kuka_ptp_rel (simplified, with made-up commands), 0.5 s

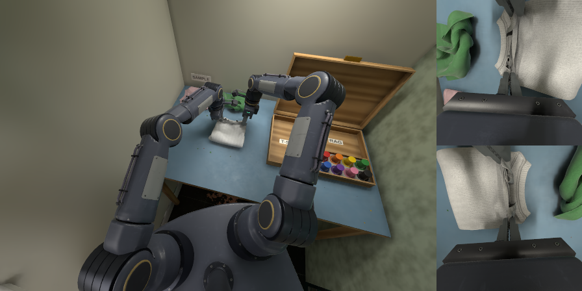R joints 22 52 16 69 -25 65 -60, 562 -300 43, -9 19 -98, 86 -48 -17, 3. L joints -27 86 15 32 -29 61 -79, 619 -190 41, 15 -22 -96, -85 46 -24, 4. Torso joints 465. Base. Head -15 57. Camera 42 -20 706, 52 -14 -84, -26 -97 0

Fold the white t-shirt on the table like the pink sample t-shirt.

R: PTP_REL {A1 0.01, A2 1.30, A3 -0.02, A4 -2.68, A5 0.08, A6 1.24, A7 -0.85}
R: GRIP(22.3)
L: PTP_REL {A1 -0.58, A2 2.93, A3 0.33, A4 -6.01, A5 0.30, A6 2.69, A7 -1.65}
L: GRIP(22.8)
